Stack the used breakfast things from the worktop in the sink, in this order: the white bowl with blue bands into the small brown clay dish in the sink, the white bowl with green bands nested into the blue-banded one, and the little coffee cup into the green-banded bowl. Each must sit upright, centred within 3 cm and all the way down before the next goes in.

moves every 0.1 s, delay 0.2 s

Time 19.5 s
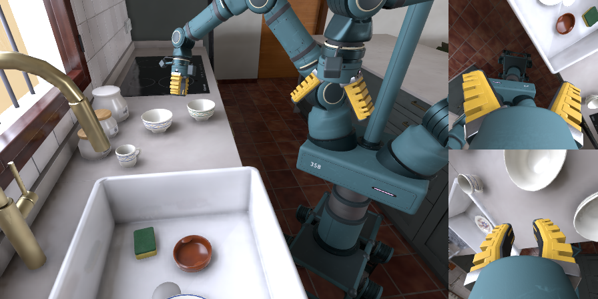C534 R455601501487592462531540586034e529515485 L549556369500600500421500561087e632502385

R482519527496516503500
R485516523496514503500
R488512519497512503500
R491509514498509502500
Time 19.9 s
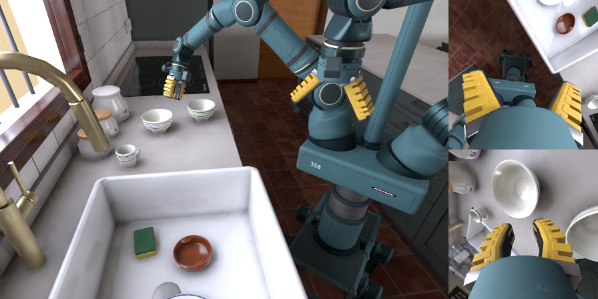C534 R447609513474588460549548573034e520524489 L549556369500600500421500561087e632502385

R493506509499506501500
R496504505
R498501501500501501500
R500500500
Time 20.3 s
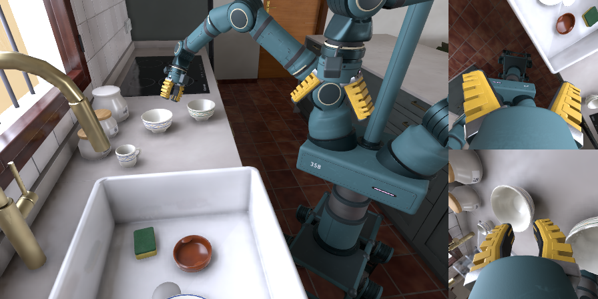C534 R443613519467586461556551565034e517529492 L549556369500600500421500561087e632502385

hold
hold
R500503499
R499507498
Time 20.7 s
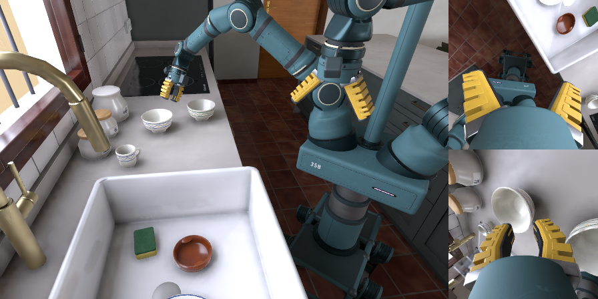C534 R443613519466586461556551565034e516530492 L549556369500600500421500561087e632502385

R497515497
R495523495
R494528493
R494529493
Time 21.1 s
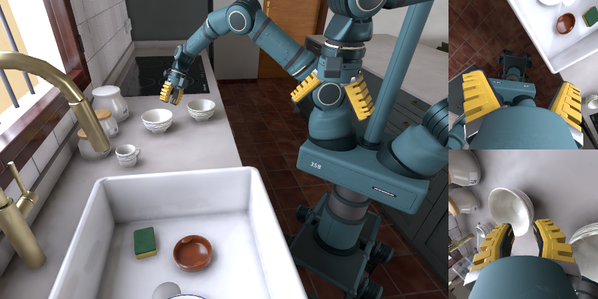C534 R442618518467586461556551565034e515531492 L550556369500600500421500561087e632502385

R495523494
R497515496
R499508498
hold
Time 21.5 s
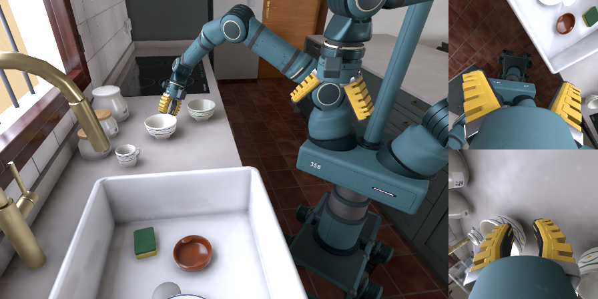C534 R440629515467586461556551565034e511538492 L549556369500600500421500561087e632502385

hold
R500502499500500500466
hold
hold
